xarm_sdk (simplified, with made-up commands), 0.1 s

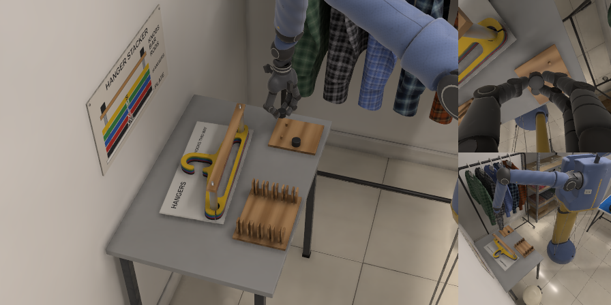R -70 -975 904, 0 1 -100, -100 8 0, 19, tips 0 -21 175, 15 23 178, -15 19 178. Base. Camera 1211 302 2504, -45 -55 -71, -75 66 -3
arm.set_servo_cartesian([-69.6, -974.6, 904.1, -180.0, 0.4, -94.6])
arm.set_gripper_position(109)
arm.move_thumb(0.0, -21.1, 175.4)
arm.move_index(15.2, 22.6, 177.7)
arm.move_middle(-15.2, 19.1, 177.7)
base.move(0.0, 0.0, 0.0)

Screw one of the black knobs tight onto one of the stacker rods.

arm.set_servo_cartesian([-51.5, -994.3, 929.4, -179.6, 0.2, -73.1])
arm.set_gripper_position(26)
arm.move_thumb(0.0, 3.7, 164.2)
arm.move_index(15.2, 1.7, 169.7)
arm.move_middle(-15.2, -1.6, 169.7)
